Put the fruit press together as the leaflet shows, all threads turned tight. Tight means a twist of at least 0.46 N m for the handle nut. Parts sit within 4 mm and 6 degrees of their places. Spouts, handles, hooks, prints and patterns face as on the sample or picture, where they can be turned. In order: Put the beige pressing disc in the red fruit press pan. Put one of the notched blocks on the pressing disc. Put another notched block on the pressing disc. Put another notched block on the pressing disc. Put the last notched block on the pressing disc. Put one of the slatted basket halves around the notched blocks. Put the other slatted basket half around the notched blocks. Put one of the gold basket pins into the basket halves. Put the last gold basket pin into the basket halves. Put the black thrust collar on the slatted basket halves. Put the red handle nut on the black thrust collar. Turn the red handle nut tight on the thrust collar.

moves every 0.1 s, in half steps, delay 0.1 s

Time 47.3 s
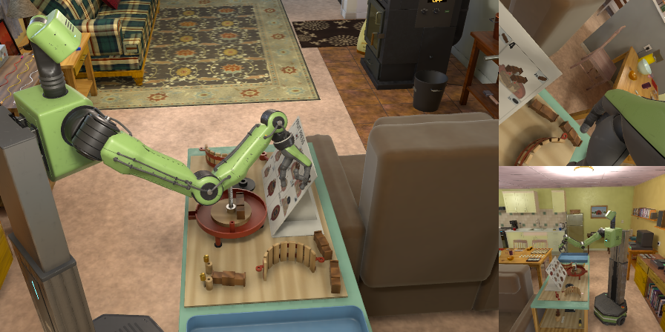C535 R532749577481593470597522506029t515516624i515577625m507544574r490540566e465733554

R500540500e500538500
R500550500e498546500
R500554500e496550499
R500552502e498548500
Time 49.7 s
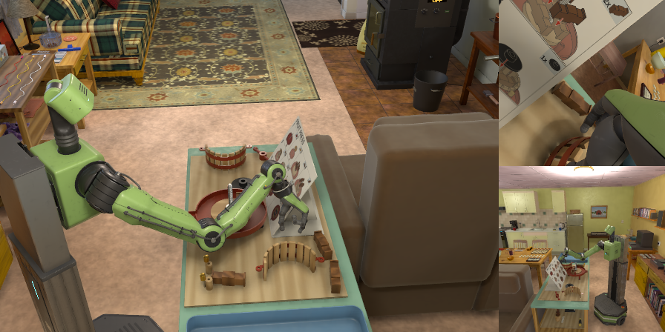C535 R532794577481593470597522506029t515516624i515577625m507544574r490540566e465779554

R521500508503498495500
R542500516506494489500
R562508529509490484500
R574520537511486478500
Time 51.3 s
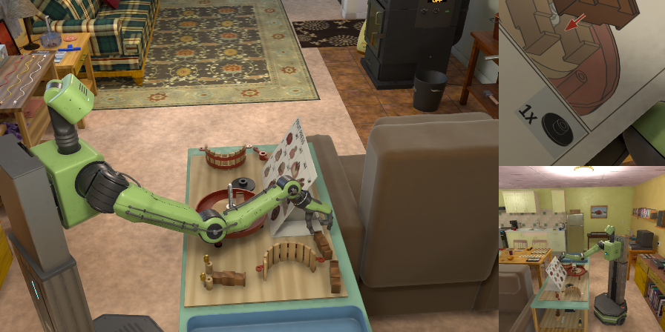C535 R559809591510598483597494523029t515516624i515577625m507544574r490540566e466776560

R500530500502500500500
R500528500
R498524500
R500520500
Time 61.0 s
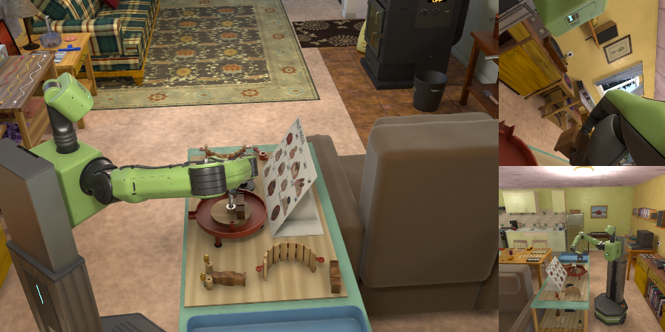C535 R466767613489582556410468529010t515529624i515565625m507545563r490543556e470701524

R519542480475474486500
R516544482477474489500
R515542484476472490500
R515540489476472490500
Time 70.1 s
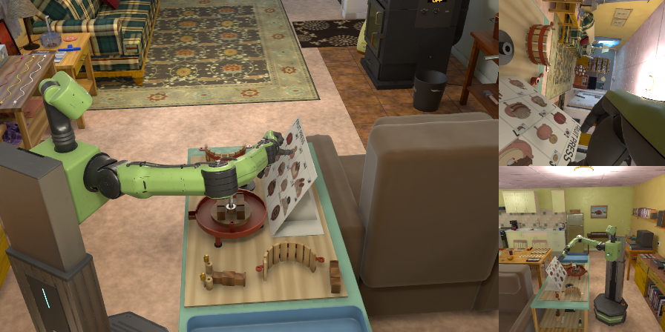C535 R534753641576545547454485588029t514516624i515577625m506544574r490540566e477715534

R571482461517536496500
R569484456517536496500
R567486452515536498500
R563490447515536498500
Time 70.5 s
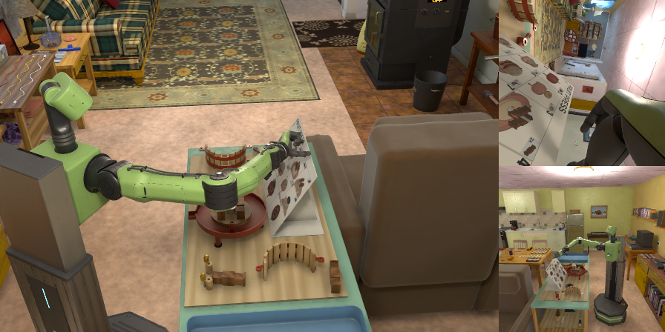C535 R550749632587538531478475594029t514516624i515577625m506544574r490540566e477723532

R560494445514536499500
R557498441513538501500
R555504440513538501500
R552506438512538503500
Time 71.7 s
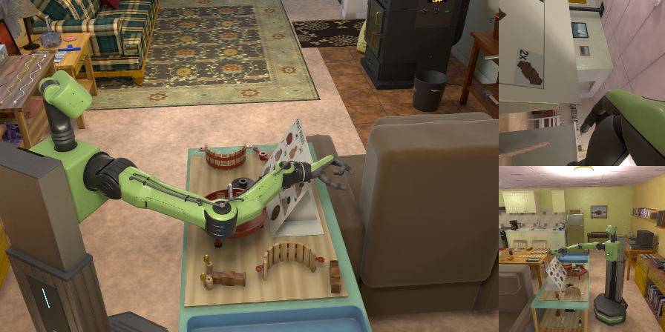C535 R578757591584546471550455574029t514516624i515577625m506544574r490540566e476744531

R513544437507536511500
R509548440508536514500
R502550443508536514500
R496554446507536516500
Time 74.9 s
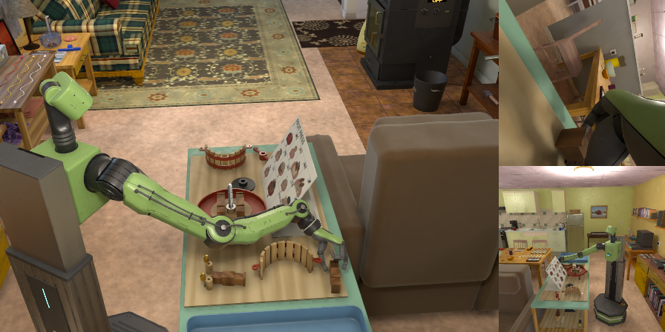C535 R567817554508580441599490500028t515517624i515577625m506544574r490540566e473771549

R500498500t499504500i500496500
Ri500495500
Rt500505500i500495500
Rt500504500i500495500
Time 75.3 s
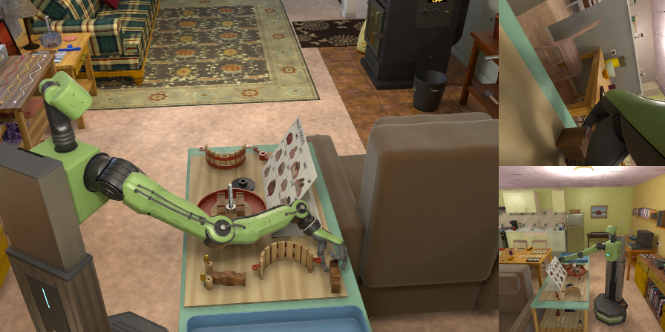C535 R566817554508580441599490500024t515519624i515574625m506544574r490540566e473771549

Ri500495500
Rt500503500i500495500
Rt500503500i500495500
Rt500503500i500495500
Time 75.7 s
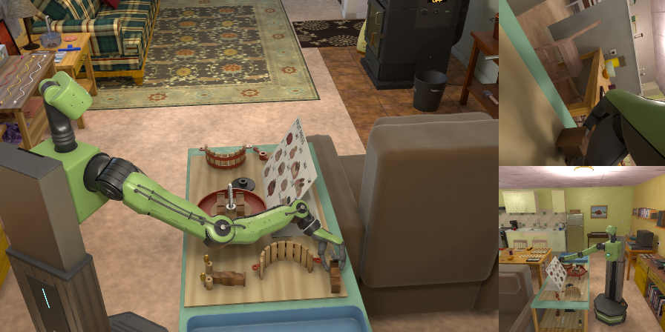C535 R566817554508580441599490500018t515523624i515569625m506544574r490540566e473771549

Rt500504500i500495500
Rt500499500i500499500
Rt501516496i502483495m500500498r500500499
Rt504533488i506468486m500500497r500500497
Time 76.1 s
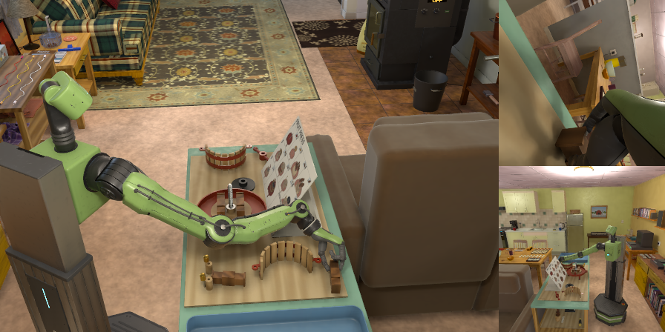C535 R566817554508580441599490500015t515525624i515566626m506544574r490540566e473771549

Rt505544479i508460477m500500497
Rm500500497r500500497
Rt506544478i509459476m500500497r500500497
Rt506543479m500500497
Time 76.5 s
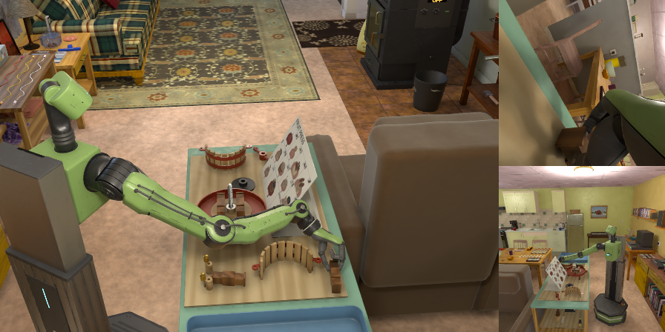C535 R566817554508580441599490500011t515528624i516564625m506544570r490540562e473771549

Rm500500497r500500497
R500498500
R500488500498500499500m500500497r500501497
R499478502
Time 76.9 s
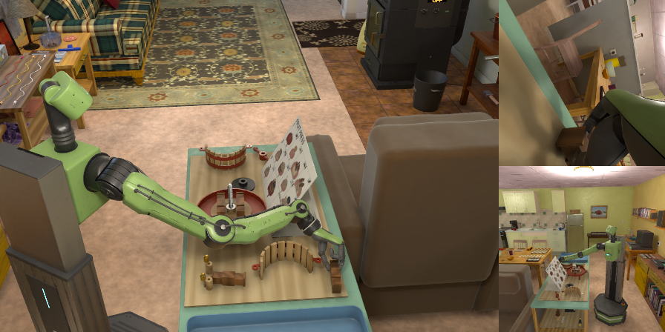C535 R566817554508580441599490500011t515528624i515564625m506544567r490541559e473771549

R499466502497502498500m500500497r500501498
R500460500497502498500
R500470500
Rm500501499r500501499
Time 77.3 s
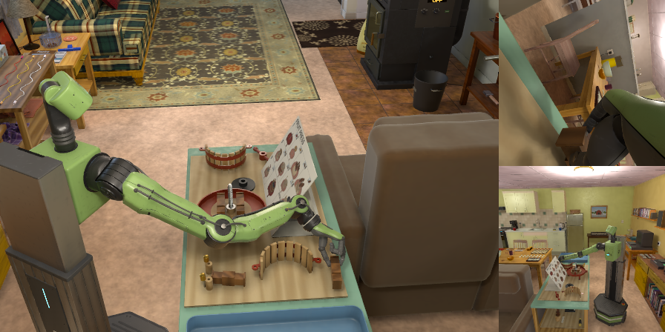C535 R567811554509579439599488499011t515528624i515564625m507544564r490542557e473769548

R498498499499500502500
hold
hold
hold
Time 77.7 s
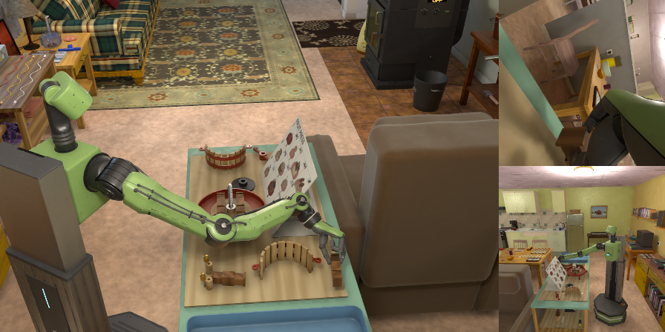C535 R567809554508578438599489499011t515528624i515564625m507545563r490543556e474769548

hold
R499500502
R497500501
R497500501
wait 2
R500496500
R500490500e500492500
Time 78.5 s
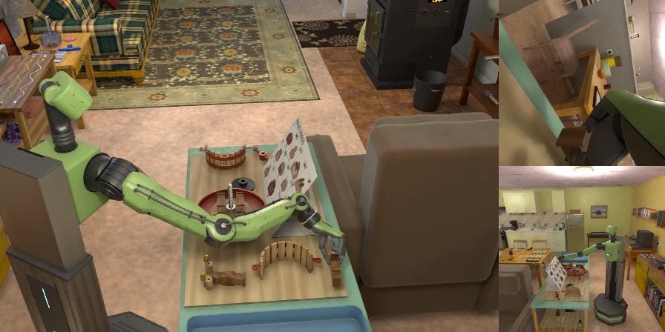C535 R566810554508578438599489499011t515528624i515564625m507545563r490543556e474769548

R500482500e500482500
R497474501e500474500
R497466501e500468500
R498458499e500460500
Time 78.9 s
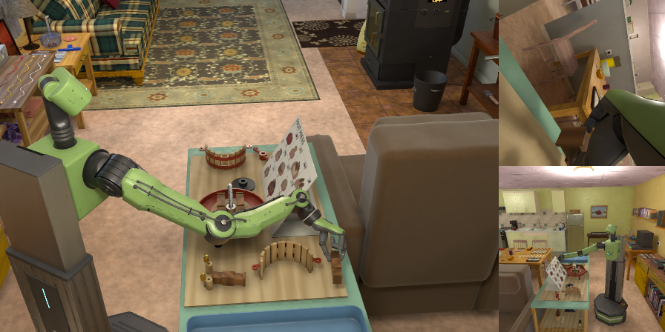C535 R566804554508578438599489499011t515528624i515564625m507545563r490543556e474764548

R500450500e501454498
R498444499e501450498
R497442501e501452498
R498446499e501452498
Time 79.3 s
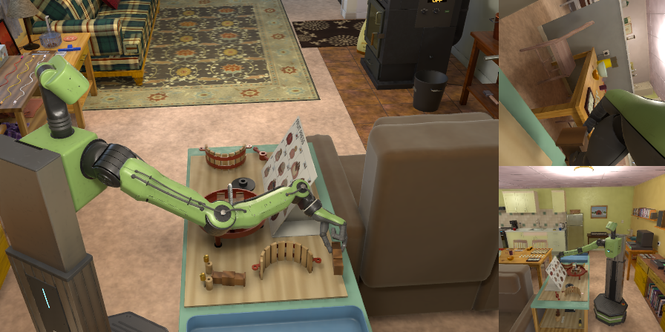C535 R566795554508578438599489499011t515528624i515564625m507545563r490543556e474756548

R500450500e500452500
R498452499e500454500
R498454499e500454500
R498454499e500454500
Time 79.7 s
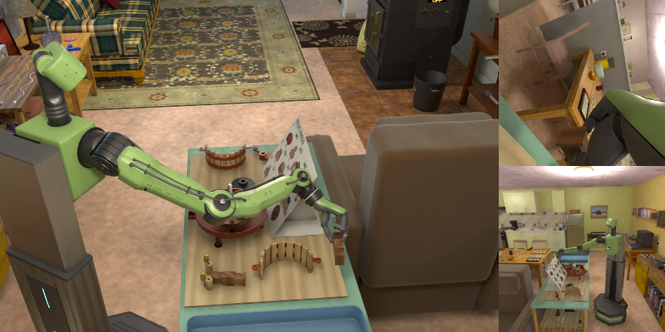C535 R566784554508578438599489499011t515528624i515564625m507545563r490543556e474746548

R497452501e500454500
R497452501e500454500
R498452499e500454500
R498452499e500454500
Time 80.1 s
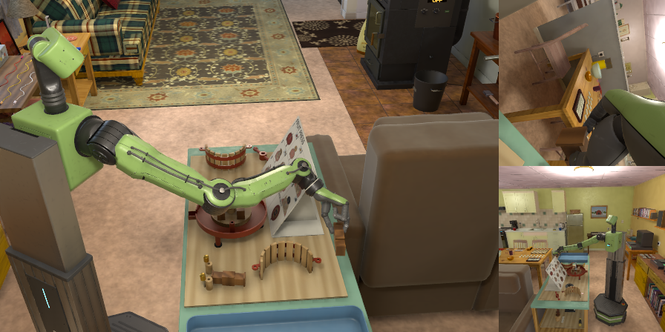C535 R566775555508578438599489499011t515528624i515564625m507545563r490543556e474736548

R498450499e500454500
R498452499e500454500
R498448499e500452500
R498450499e500454500
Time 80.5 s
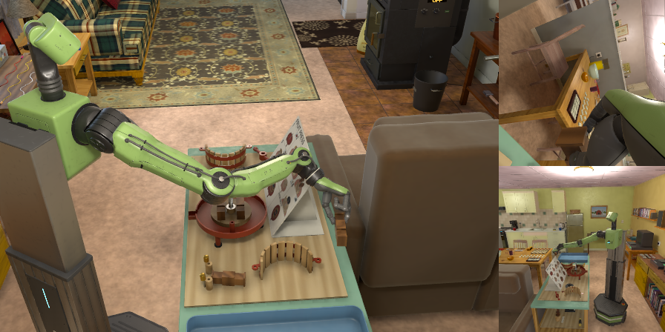C535 R566765554508578438599489499011t515528624i515564625m507545563r490543556e474726548

R499452502e500454500
R497454501e500454500
R498452499e500454500
R498450499e500452500
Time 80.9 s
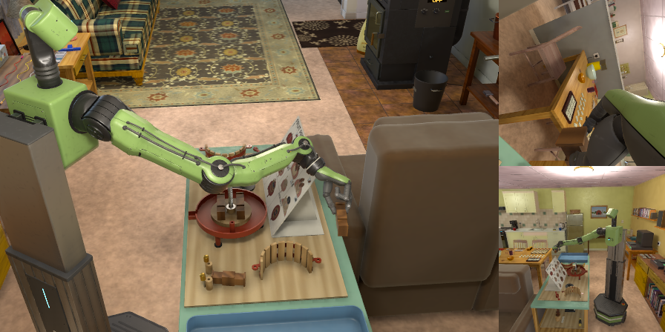C535 R566755555508578438599489499011t515528624i515564625m507545563r490543556e474716548

R498450499e500454500
R498450499e500454500
R498452499e500454500
R498456499e500456500
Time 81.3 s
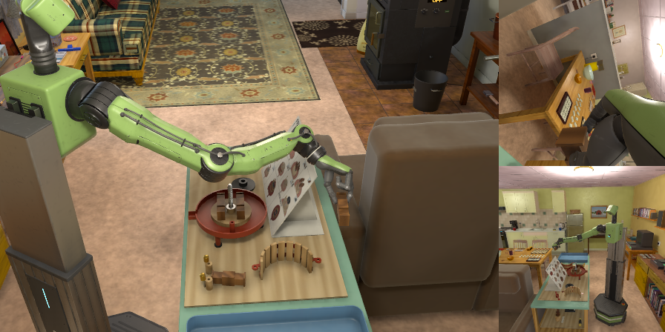C535 R566743554508578438599489499011t515528624i515564625m507545563r490543556e474704548

R497464501e497458501
R497472501e498468499
R500482500e500480500
R500490500
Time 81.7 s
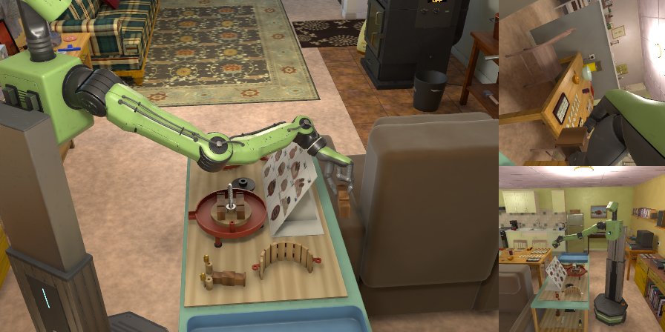C535 R566738554508578438599489499011t515528624i515564625m507545563r490543556e473697548

hold
hold
hold
hold
R487510518497492501500
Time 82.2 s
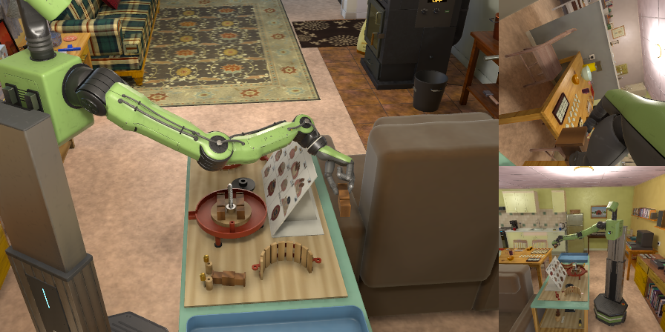C535 R566737554508578438599489499011t515528624i515564625m507545563r490543556e474697548

R474524535494484501500
R457540551491474504500
R447546556491466504500
R437550557491464504500
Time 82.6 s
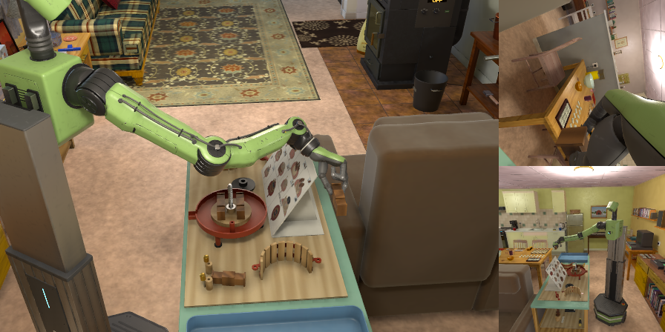C535 R562742560514576436599490510011t515528624i515564625m507545563r490543556e471700545

R430546553492464505500
R426542548492462505500
R422540546495462504500
R421536545496464507500
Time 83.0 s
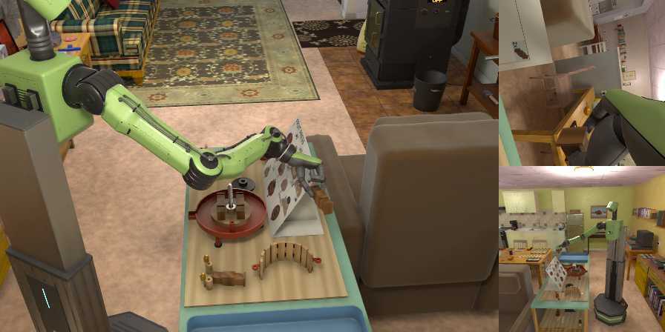C535 R546752572531572438592495540011t515528624i515564625m507545563r490543556e463705533

R417534543498464508500
R415532539498462508500
R411530537498462511500
R409528533498464511500
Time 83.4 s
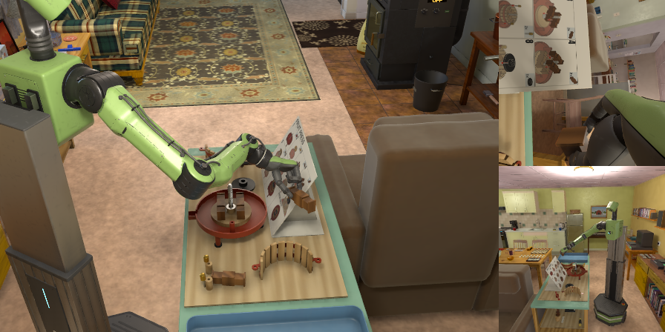C535 R532758580542573445580499560011t515528624i515564625m507545563r490543556e460705527

R408528531500464512500
R410526529500464512500
R410524529500464512500
R411522527502464513500
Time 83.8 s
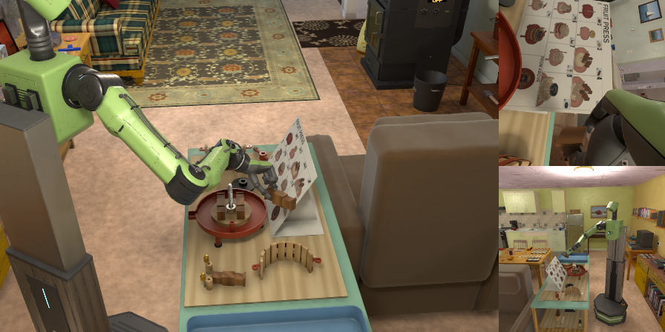C535 R513763587549576457561505579011t515528624i515564625m507545563r490543556e456704520

R412522526503464511500
R415522523503464511500
R418520523504464509500
R422520525506464509500
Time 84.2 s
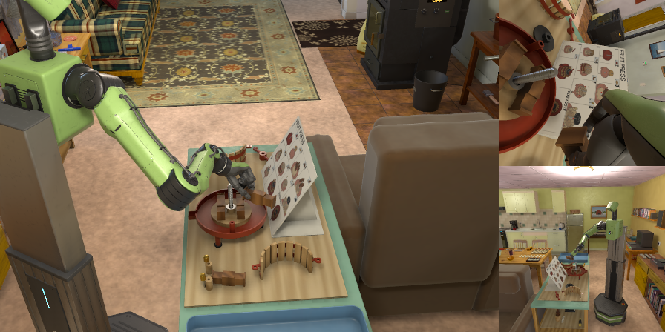C535 R496768593553580471538508592011t515528624i515564625m507545563r490543556e451704515

R424520524509464508500
R432522526510464504500
R439524526512464500500
R450530528514466497500
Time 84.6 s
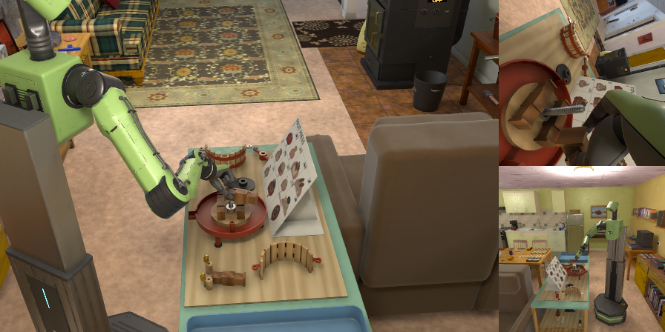C535 R480772599554583490512504599011t515528624i515564625m507545563r490543556e443708511

R461536525516472493500
R475544518513482494500
R489544507508492495500
R497530501
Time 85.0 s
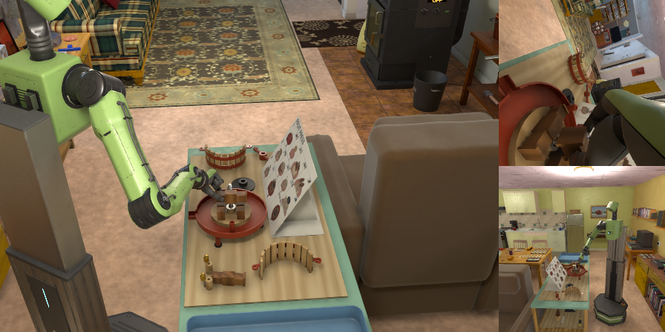C535 R472780605557581509492494600011t515528624i515564625m507545563r490543556e431716510

hold
hold
hold
hold
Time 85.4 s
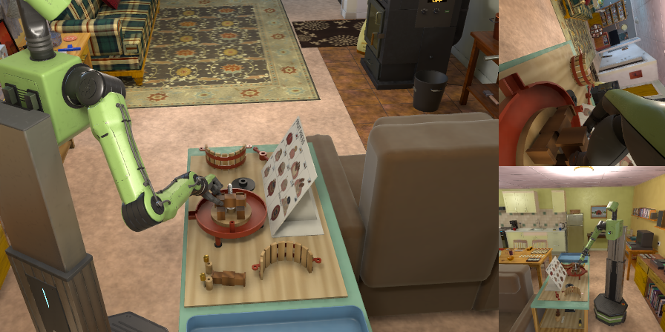C535 R472784605558581511491493599011t515528624i515564625m507545563r490543556e428718511

hold
R500502500502500501500
R500504500503500502500
R500506500505502503500
R500506500
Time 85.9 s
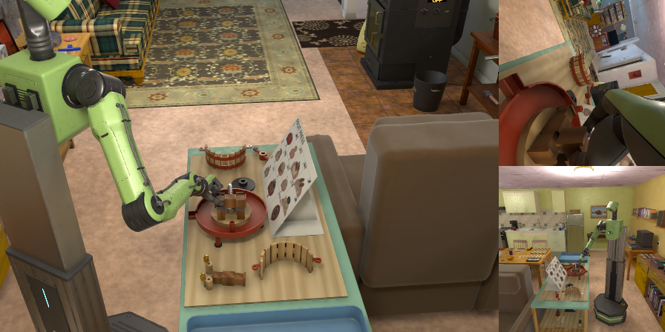C535 R472784605558581512491492599011t515528624i515564625m507545563r490543556e428718511

hold
R500500500502500501500
R500500500
hold
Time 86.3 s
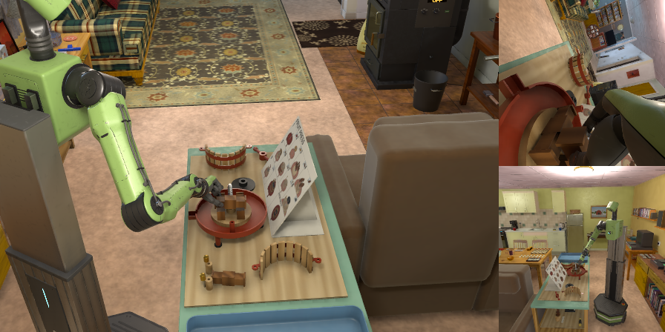C535 R472785605556582513492490599011t515528624i515564625m507545563r490543556e428718511

hold
R501502503499500497500
R501504503
R500506500
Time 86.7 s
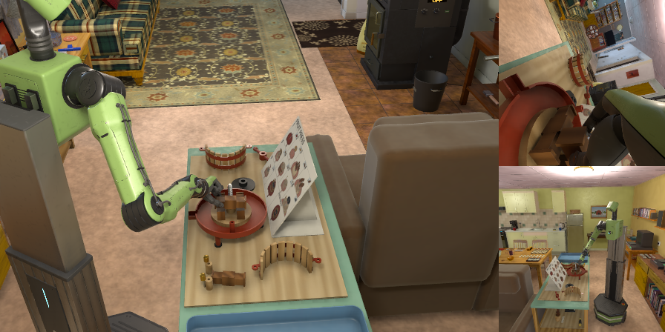C535 R472785605557581513492490599011t515528624i515564625m507545563r490543556e427719511

R498508499498500499500
R499508502
R499508502501500498500
R500508500
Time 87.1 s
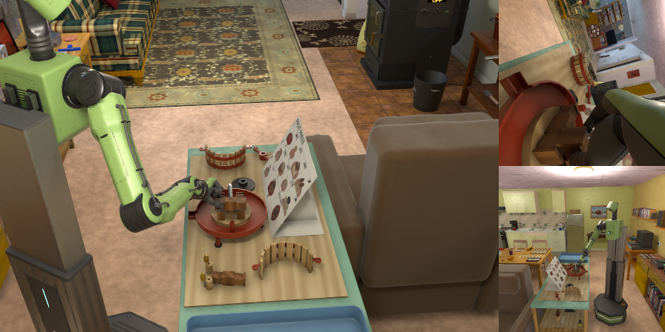C535 R472787605557581512492491599011t515528624i515564625m507545563r490543556e426720512

R498508499
hold
hold
hold
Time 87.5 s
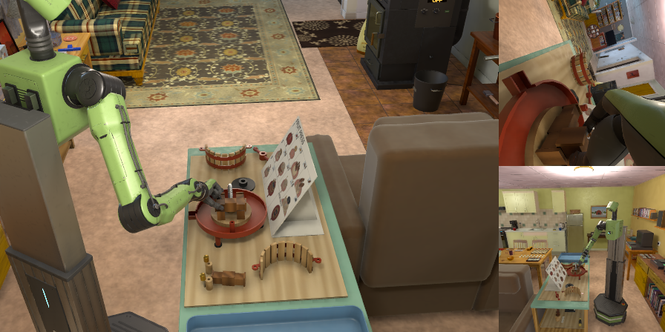C535 R472788605558581513492490599011t515528624i515564625m507545563r490543556e425721512

R502498501
hold
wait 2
R500502500
R499504502
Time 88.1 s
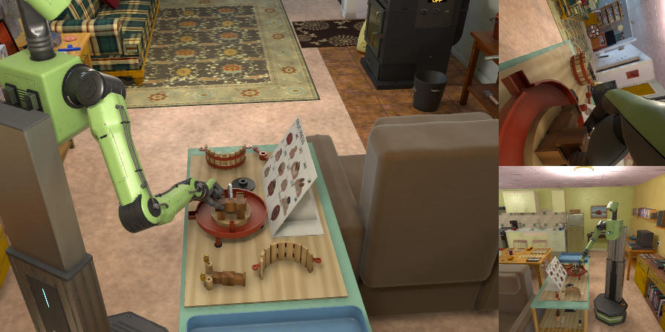C535 R472788605558581513492490599011t515528624i515564625m507545563r490543556e425721512

R499506502498500499500
R499506502495500497500
R499504502
hold
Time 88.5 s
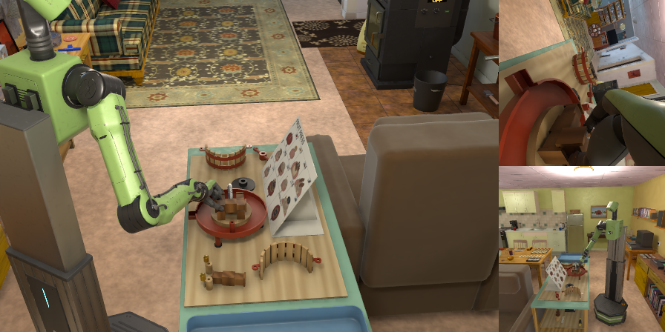C535 R472789605559580511492493599011t515528624i515564625m507545563r490543556e424722514

hold
hold
R500500496501496498500
R501498494502494497500
hold
